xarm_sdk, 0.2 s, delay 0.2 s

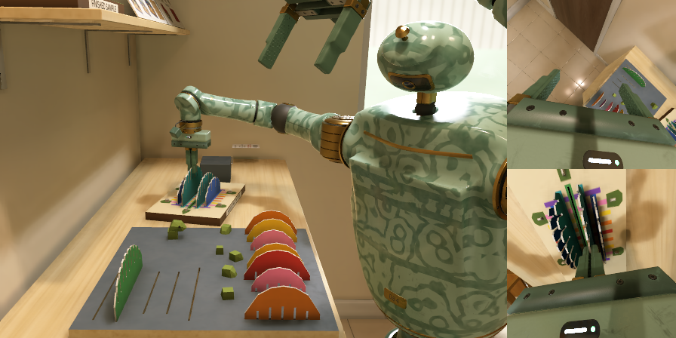R 304 -700 114, -3 -3 -100, 74 -67 0, 2. L 522 107 473, 53 0 -85, 0 -100 0, 110. Base. Camera 876 589 490, -51 -82 -26, -85 52 2
right.set_servo_cartesian([304.5, -700.0, 114.5, -180.0, 2.4, 47.9])
right.set_gripper_position(17)
left.set_servo_cartesian([521.7, 106.7, 473.2, -179.8, -32.0, 0.0])
left.set_gripper_position(850)
base.move(0.0, 0.0, 0.0)

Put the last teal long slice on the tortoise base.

right.set_servo_cartesian([305.8, -699.3, 111.3, -179.9, 2.9, 47.9])
right.set_gripper_position(1)
left.set_servo_cartesian([521.9, 106.8, 473.1, -179.8, -32.0, 0.0])
base.move(0.0, 0.1, 0.0)
